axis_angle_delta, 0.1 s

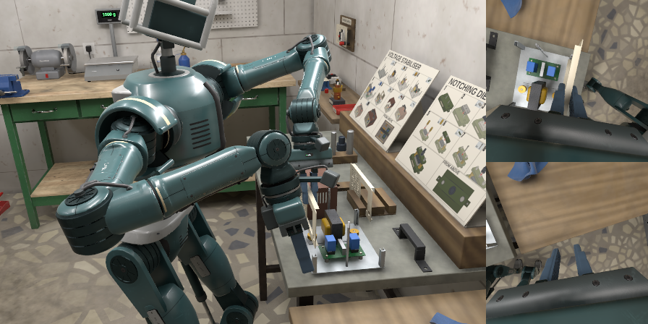R 444 -354 1050, 33 -11 -94, 31 -93 21, 27. L 392 -40 1009, 12 -28 -95, -92 -40 0, 10. Base. Camera 576 -1028 1524, -31 87 -38, 95 32 -4

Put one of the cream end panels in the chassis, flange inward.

right position: 0.0 0.0 0.0
left position: 0.1 0.1 -0.3; gripper: 0.7
base: 0.0 0.0 0.0
